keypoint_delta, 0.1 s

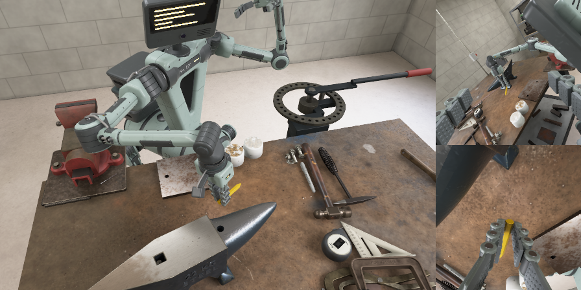R 7 690 513, 13 99 10, -77 3 64, 13. L 116 407 1096, -47 7 -88, -82 34 46, 116. Camera 782, 0 69 72, 100 0 0

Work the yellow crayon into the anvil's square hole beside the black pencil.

R491466494478501476497503458 L500500500
